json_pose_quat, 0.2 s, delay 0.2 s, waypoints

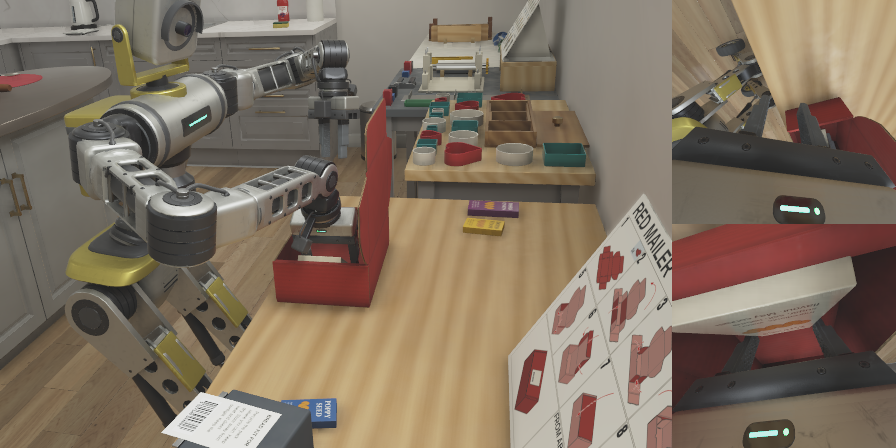R 375 -60 32, -1 36 -93, -100 -6 -1, 75. L 310 229 152, 1 -20 -98, 89 -44 11, 39. Base. Camera 678 -1076 570, -25 88 -40, 97 25 -5
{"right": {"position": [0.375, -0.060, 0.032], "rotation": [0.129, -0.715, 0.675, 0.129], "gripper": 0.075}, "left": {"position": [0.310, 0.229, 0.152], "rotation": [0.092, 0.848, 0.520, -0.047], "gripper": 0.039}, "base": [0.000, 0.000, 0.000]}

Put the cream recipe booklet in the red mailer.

{"right": {"position": [0.376, -0.062, 0.019], "rotation": [0.123, -0.714, 0.677, 0.127], "gripper": 0.089}, "left": {"position": [0.311, 0.229, 0.151], "rotation": [0.091, 0.848, 0.520, -0.048]}, "base": [0.000, 0.000, 0.001]}
